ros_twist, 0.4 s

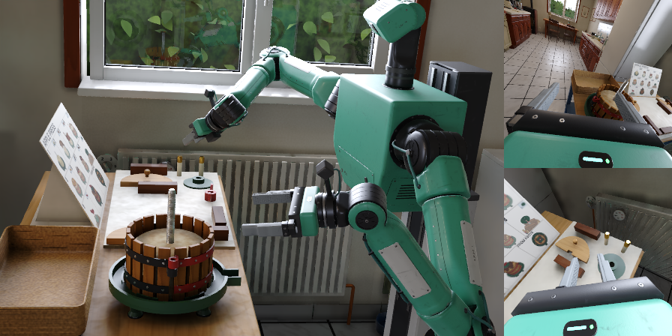R 482 -486 184, 40 -65 -65, -85 -52 0, 37. L 539 415 314, 88 -42 -20, -41 -91 13, 110. Base. Camera 890 1539 801, -27 -91 -32, -96 26 7

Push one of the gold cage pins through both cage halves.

right_twist: {linear: {x: -0.020, y: -0.220, z: -0.056}, angular: {x: 0.00, y: -0.01, z: -0.02}}
right_gripper: {position: 0.040}
left_twist: {linear: {x: 0.000, y: 0.000, z: 0.000}, angular: {x: 0.00, y: 0.00, z: 0.00}}
left_gripper: {position: 0.110}
cmd_vel: {linear: {x: 0.000, y: 0.000}, angular: {z: 0.000}}
